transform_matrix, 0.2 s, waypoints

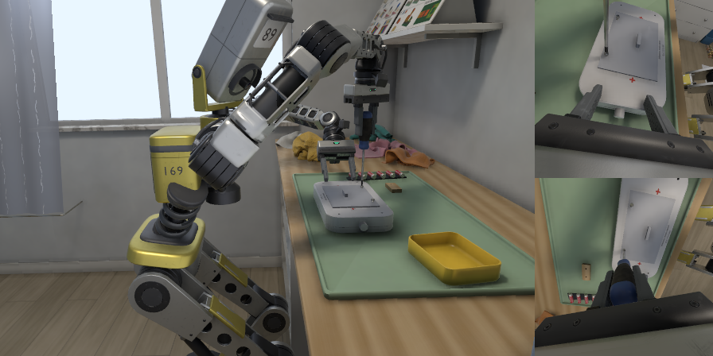R 414 56 213, 0 0 -100, -93 -37 0, 29. L 368 142 63, 0 -75 -66, -100 0 0, 70. Base. Camera 136 -999 383, 1 96 -27, 100 -2 -2
right matrix: 0.371 -0.928 -0.004 0.414 -0.928 -0.371 0.004 0.056 -0.005 0.002 -1.000 0.213; gripper: 0.029
left matrix: -0.004 -1.000 -0.003 0.368 -0.659 0.005 -0.753 0.142 0.753 -0.001 -0.659 0.063; gripper: 0.070
base: 0.000 0.000 0.000

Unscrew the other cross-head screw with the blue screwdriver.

right matrix: 0.440 -0.898 -0.003 0.415 -0.898 -0.440 0.003 0.056 -0.005 0.002 -1.000 0.208; gripper: 0.000
left matrix: -0.005 -1.000 -0.005 0.367 -0.670 0.007 -0.743 0.142 0.743 0.000 -0.670 0.055
